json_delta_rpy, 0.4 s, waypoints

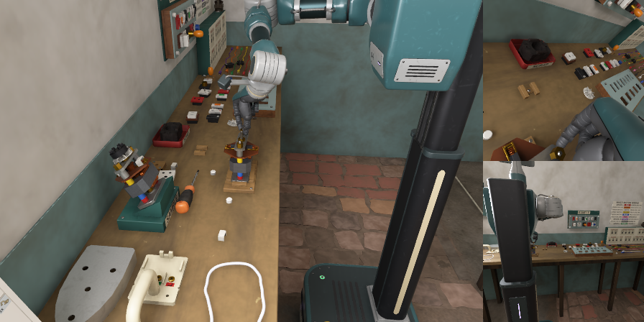R 431 8 937, 0 0 -100, 49 -87 0, 5, tips 15 32 124, 16 60 125, 6 44 68, -9 40 60, -21 39 54. Base. Camera 347 924 1375, 8 -86 -51, -100 -10 0

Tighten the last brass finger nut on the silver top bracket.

{"arm": {"position": {"x": 0.2, "y": 0.0, "z": 0.3}, "rotation": {"roll": -0.3, "pitch": -0.2, "yaw": 44.0}, "grip": 0.11, "thumb": {"thumb_x": 0.0, "thumb_y": -2.8, "thumb_z": 0.0}, "index": {"index_x": 0.2, "index_y": 3.8, "index_z": -0.1}, "middle": {"middle_x": 0.0, "middle_y": 0.1, "middle_z": 0.9}, "ring": {"ring_x": 0.0, "ring_y": 0.1, "ring_z": 1.0}, "little": {"little_x": 0.5, "little_y": 0.1, "little_z": -0.3}}}
